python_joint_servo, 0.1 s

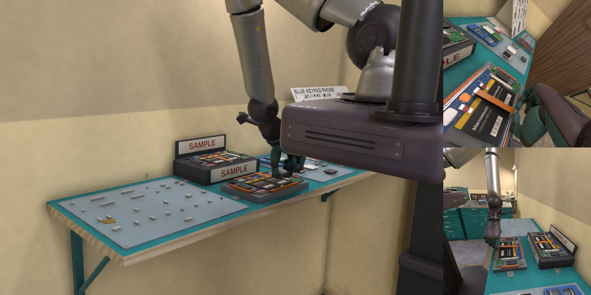R joints -10 60 -24 119 103 -16 -14, 385 -185 39, 0 0 -100, -5 -100 0, 1, tips 18 34 106, 19 57 108, 6 44 65, -10 41 58, -22 41 52. Torso joints 827. Base. Camera -255 677 355, 70 -68 -21, -69 -72 3
arm.servo_j([-0.178, 1.047, -0.425, 2.073, 1.803, -0.285, -0.239])
arm.gripper.move(0.001)
arm.move_thumb(0.018, 0.034, 0.106)
arm.move_index(0.019, 0.057, 0.108)
arm.move_middle(0.006, 0.044, 0.065)
arm.move_ring(-0.010, 0.041, 0.058)
arm.move_little(-0.022, 0.041, 0.052)
torso.move(0.827)
base.move(0.000, 0.000, 0.000)

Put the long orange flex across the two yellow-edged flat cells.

arm.servo_j([-0.182, 1.050, -0.425, 2.072, 1.803, -0.287, -0.235])
arm.gripper.move(0.000)
arm.move_thumb(0.018, 0.038, 0.104)
arm.move_index(0.019, 0.053, 0.106)
arm.move_ring(-0.010, 0.041, 0.057)
arm.move_little(-0.021, 0.041, 0.052)
